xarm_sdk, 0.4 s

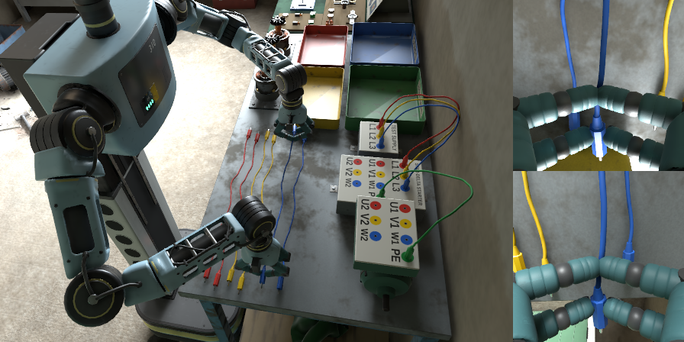R 395 -231 48, 3 3 -100, 100 0 3, 0, tips 19 -5 109, 19 7 109, -19 11 107, -19 -11 108. L 397 223 43, 2 -3 -100, -100 -4 -2, 0, tips 19 5 109, 19 -7 109, -19 -11 108, -19 11 108. Base. Camera 539 -645 894, -20 63 -75, 97 20 -9
right.set_servo_cartesian([394.8, -230.5, 48.5, 178.4, -1.7, 89.8])
right.set_gripper_position(0)
right.move_thumb(18.6, -5.0, 109.2)
right.move_index(18.6, 7.0, 109.3)
right.move_middle(-18.6, 10.9, 107.2)
right.move_ring(-18.6, -11.0, 108.3)
left.set_servo_cartesian([397.0, 222.6, 42.7, -178.7, -1.5, -88.0])
left.set_gripper_position(0)
left.move_thumb(18.6, 5.3, 109.1)
left.move_index(18.6, -6.6, 109.3)
left.move_middle(-18.6, -11.2, 108.0)
left.move_ring(-18.6, 11.2, 108.1)
base.move(0.0, 0.0, 0.0)

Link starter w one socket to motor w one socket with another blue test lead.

right.set_servo_cartesian([419.9, -219.7, 143.5, 168.7, -13.0, 80.7])
right.move_thumb(18.6, 5.0, 100.1)
right.move_index(18.6, -8.8, 95.4)
right.move_middle(-18.6, -1.7, 98.3)
right.move_ring(-18.6, 2.4, 97.4)
left.set_servo_cartesian([427.6, 208.0, 113.0, -172.7, -12.9, -81.4])
left.move_thumb(18.6, -4.7, 100.1)
left.move_index(18.6, 8.1, 96.4)
left.move_middle(-18.6, 2.2, 97.2)
left.move_ring(-18.6, -2.6, 97.1)
base.move(-0.1, 0.0, 0.0)
